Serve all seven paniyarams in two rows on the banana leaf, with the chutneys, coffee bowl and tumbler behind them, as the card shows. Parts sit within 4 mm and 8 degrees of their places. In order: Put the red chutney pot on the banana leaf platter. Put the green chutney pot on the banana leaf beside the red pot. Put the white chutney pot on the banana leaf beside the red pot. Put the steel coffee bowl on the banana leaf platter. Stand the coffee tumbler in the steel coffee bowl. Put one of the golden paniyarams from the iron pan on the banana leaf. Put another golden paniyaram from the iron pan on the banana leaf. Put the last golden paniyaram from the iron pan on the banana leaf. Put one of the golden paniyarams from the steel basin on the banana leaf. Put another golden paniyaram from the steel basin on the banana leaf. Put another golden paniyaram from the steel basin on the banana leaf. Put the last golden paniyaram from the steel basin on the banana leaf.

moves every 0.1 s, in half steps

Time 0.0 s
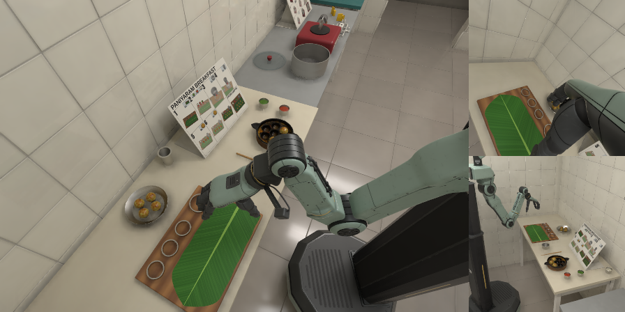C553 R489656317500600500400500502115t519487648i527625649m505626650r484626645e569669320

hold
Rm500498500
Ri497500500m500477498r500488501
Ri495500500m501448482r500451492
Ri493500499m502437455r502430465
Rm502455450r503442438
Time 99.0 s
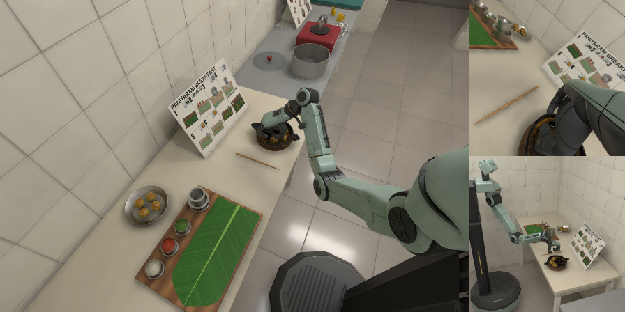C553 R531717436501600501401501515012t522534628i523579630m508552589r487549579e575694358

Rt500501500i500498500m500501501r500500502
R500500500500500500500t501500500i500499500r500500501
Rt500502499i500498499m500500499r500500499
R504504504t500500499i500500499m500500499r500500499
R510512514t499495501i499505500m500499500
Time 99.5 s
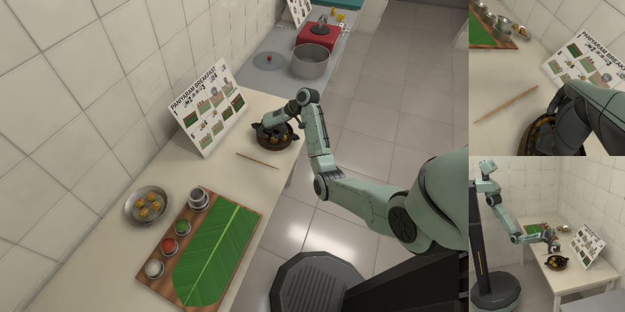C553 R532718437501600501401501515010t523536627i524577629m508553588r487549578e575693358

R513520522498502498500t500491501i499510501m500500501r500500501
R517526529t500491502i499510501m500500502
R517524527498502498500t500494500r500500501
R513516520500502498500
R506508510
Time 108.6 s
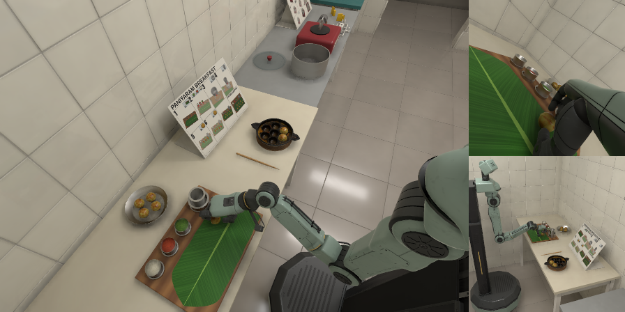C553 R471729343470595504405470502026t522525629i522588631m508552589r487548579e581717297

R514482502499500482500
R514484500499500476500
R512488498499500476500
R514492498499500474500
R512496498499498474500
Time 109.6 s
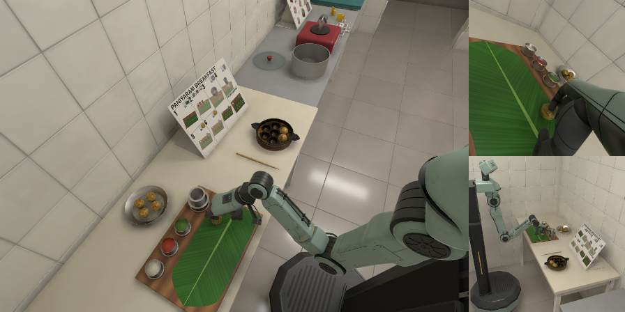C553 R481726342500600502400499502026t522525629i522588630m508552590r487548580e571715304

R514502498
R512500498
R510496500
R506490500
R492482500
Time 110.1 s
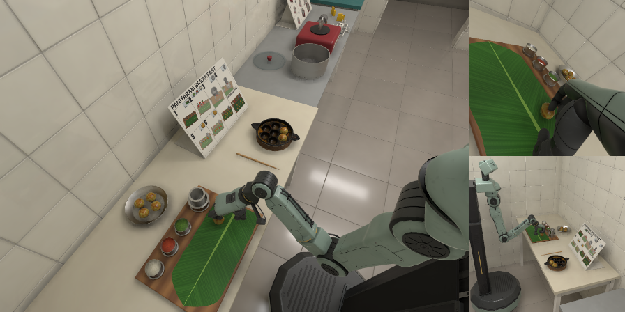C553 R483725342500600502400500502026t522525629i522588630m508552590r487548580e573715304

R476476501
R470478503
R472486503
R484492503
hold
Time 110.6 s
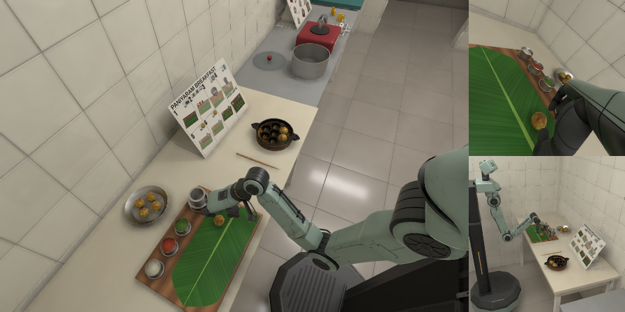C553 R477721343500600502400500502026t522525629i522588630m508552590r487548580e566714307

hold
hold
R492510500t500498500i500501500
R486522502t500497501i500502501
R484534501
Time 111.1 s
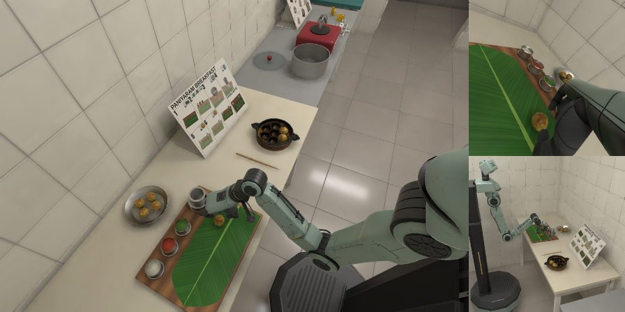C553 R475724343500600502400500502029t522523629i522590631m508552590r487548580e566714307

R484538501
R490536502
R498532500
R502524500
R500516500
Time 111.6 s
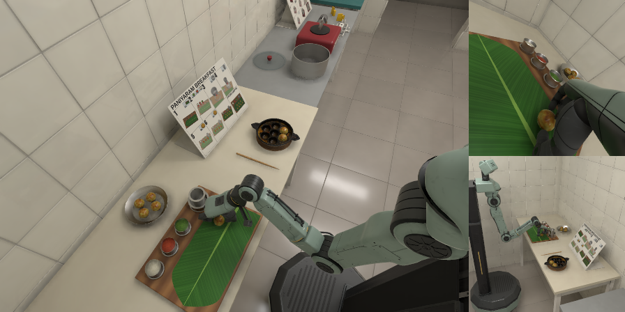C553 R474732343500600502400500502030t522522630i522590631m508552590r487548580e568715305

hold
R500502500t499500500
Rt500502499i500499499
Rt500505499i500495499
Rt501508499i501492499
Rt500502500i500499500
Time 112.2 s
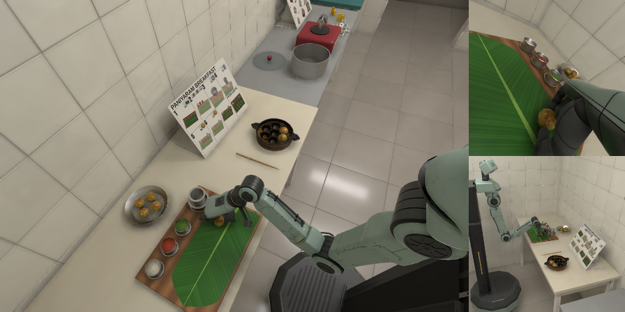C553 R474733343500600502400500502022t522527629i522585630m508552589r487548580e569715305

Rt500502499i500499499m500500498r500501498
Rt500502499i500498499m500500496r500500496
Rt500503499
R500498500t500503499i500496499m500500496r500500496
R500496498t500502500i500498500m500500496r500500497
R500496496r500501497
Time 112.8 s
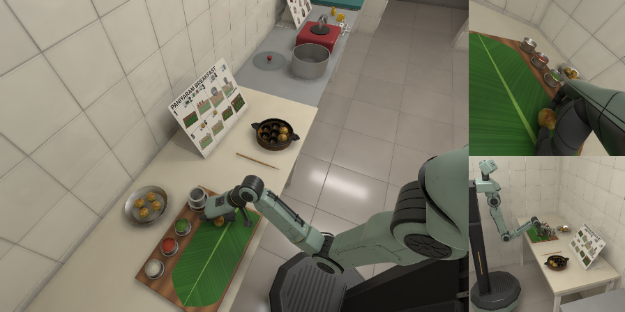C553 R474733343500600502400500502021t522528628i522585630m508552584r487548575e569715305

R500498496
R500502498
R500504498t500501500
Ri500499500
Rt500499500i500501500
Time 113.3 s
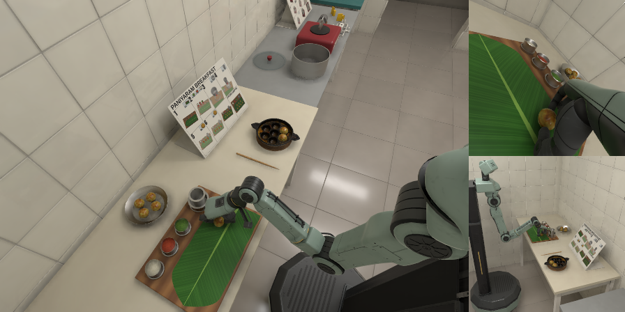C553 R474733342500600502400500502022t522527629i522585630m508552582r487549572e569715305

hold
Rt500499500i500501500
Rt500498500i500501500
Rt500496500i500503500
Ri499504501
Rm500500503r500499503
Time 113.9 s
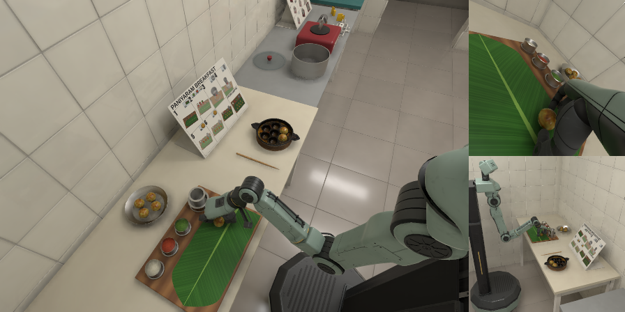C553 R474733342500600502400500502027t522524629i522588631m508552582r487549572e569715305

Rm500500505r500499505
Rt500499501m500500506r500499505
R500496500r500500504
R500492500m500500503
R500486500
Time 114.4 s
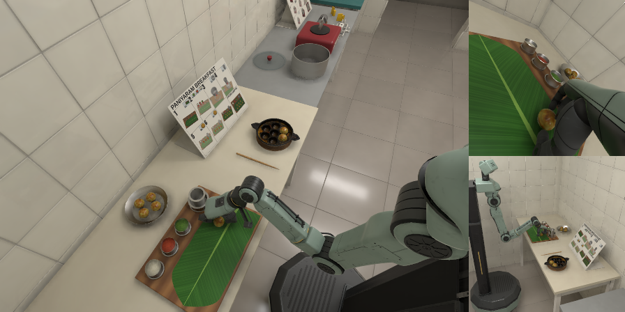C553 R474732342500600502400500502030t522522630i522590632m508552589r487548579e569715305

R500480500
R500474500
R500468500
R500470500
R500474500
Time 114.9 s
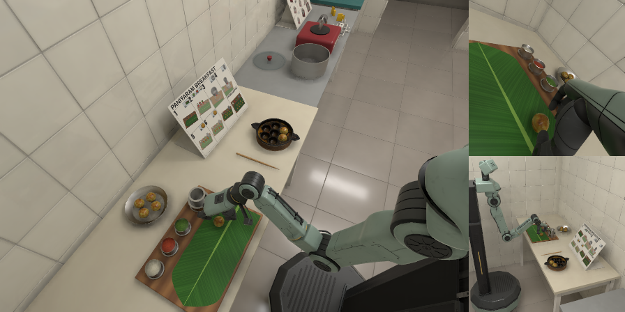C553 R474725342500600502400499502030t522522630i522590632m508552590r487548579e566714307

R500484500
hold
hold
R502500502500504500500t499498503i499502503
R502498502500508500500t496495509i499502507
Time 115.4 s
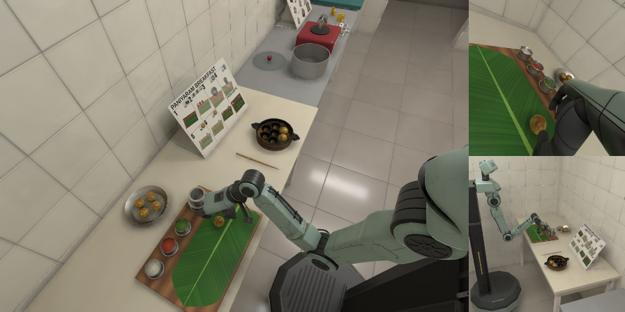C553 R474723342500600502400500503031t522521631i521591632m508552590r487548579e565714307

R504498504500514500500t496492513i498508513
R506498508500520500500t499493514i499506514
R513496516502526500500t504494510i500503509
R519496527502530502500t502497505i500503504
R525496535500534502500t502497501
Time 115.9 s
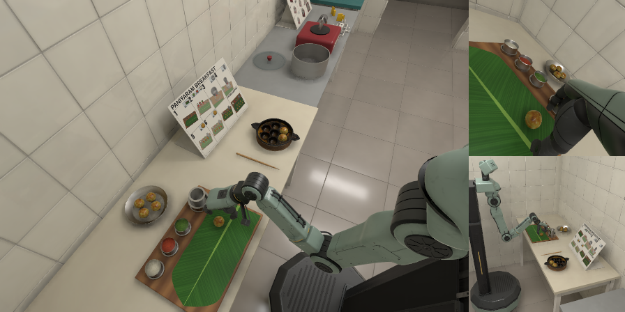C553 R477722346499600503403499524046t521511649i520600649m508552590r487548579e568714305

R531494541500536502500t501500500
R534494545502536502500t501500500
R536496549502536502500t498501500
R538496551502538502500
R540494555502538502500t498500500
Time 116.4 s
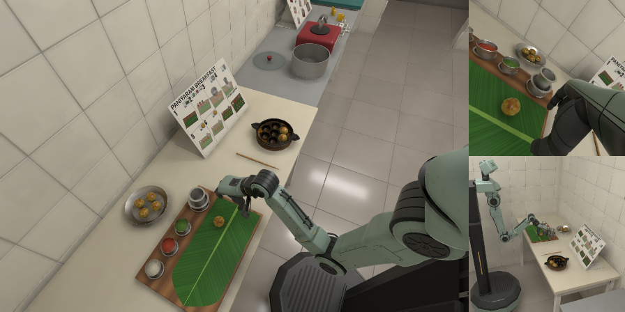C553 R486721359498600503417497556047t520511649i519602650m508552590r487548579e572715304

R542494555504536500500
R542494557504536500500
R542494557502538502500
R544494560504538502500
R546496562504536500500
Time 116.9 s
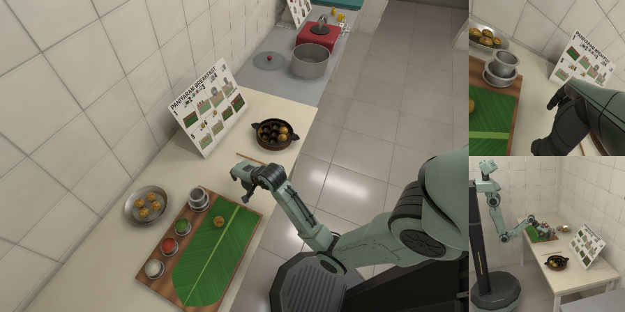C553 R498719376497600506443494582047t520510649i519602650m508552590r487548579e573715305

R544496562504536500500
R544494562504538500500
R546494562504538500500
R546496562504536500500
R546496564504536500500
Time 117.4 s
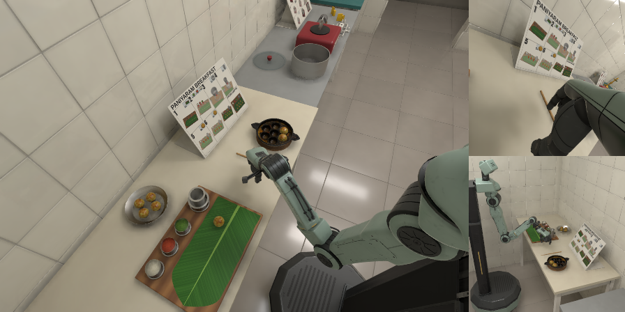C553 R511718393498600509475491596047t520510649i519602650m508552590r487548579e571714310

R544494564504538500500
R544496562504538498500
R546496562504538498500
R544496562504536498500
R544494562506536498500
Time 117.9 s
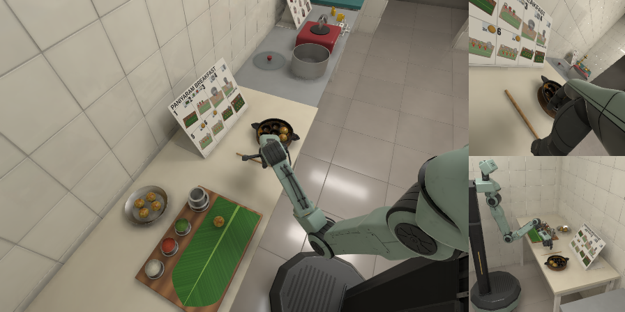C553 R523717411502599512511488599047t520510649i519602650m508552590r487548579e567712318

R542496561506538498500
R542498559504538498500
R542496557504536498500
R540496557504536498500
R538498557502538498500
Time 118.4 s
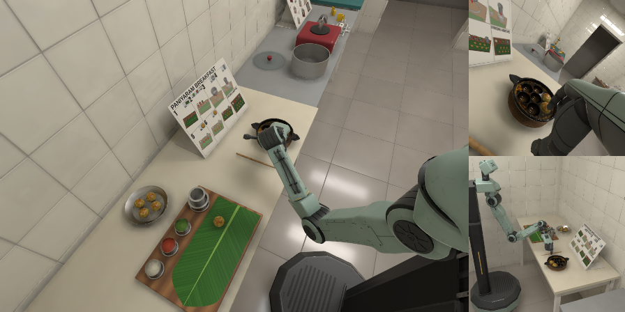C553 R535716428507599514544485588047t520510649i519602650m508552590r487548579e563708329

R536498553502538498500
R536498551504536498500
R534500549504536496500
R530502545502536496500
R527502539502536498500
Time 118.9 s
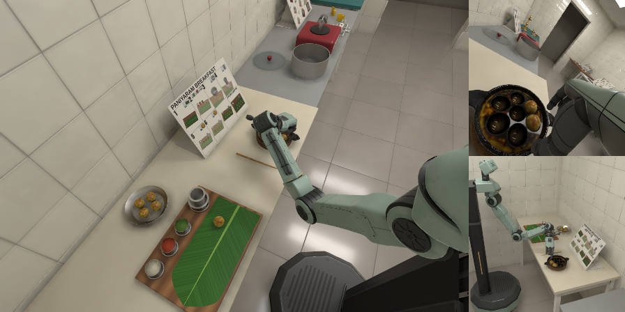C553 R545716442513598512572482567047t520510649i519602650m508552590r487548579e558700343

R521502533502534498500
R515502525502530498500
R510502514500524500500
R506502506500518500500
R502502502500512500500
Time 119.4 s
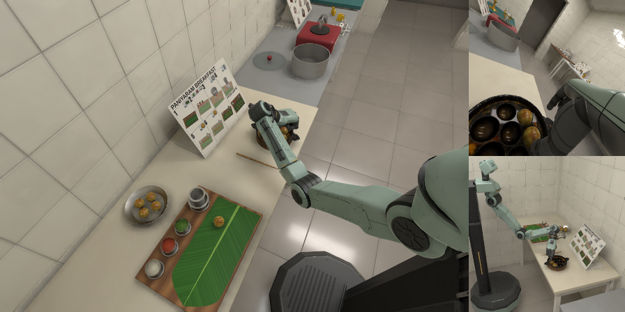C553 R549717447517598509587481545047t520510649i519602650m508552590r487548579e554692353

hold
R500500500
hold
hold
R500508500
R500516500
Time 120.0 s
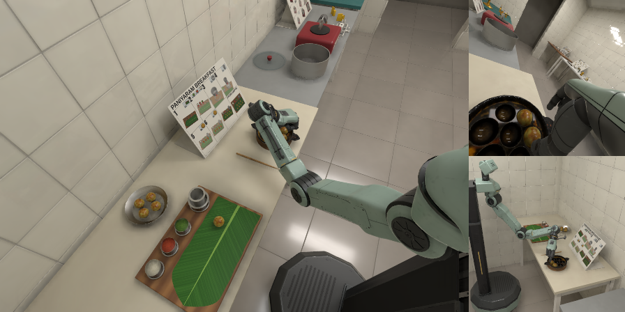C553 R549718448517598508588481543047t520510649i519602650m508552590r487548579e554692353

R502522498
R502526498
R502526500
R502520500
R504512502
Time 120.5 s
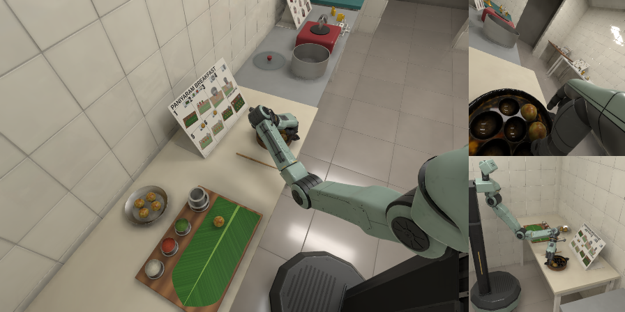C553 R550724448517598508588481543047t520510649i519602650m508552590r487548579e555693352

R508506504
R510502504
R508502502
R506500502500502498500t500503500
R506500502t500504500
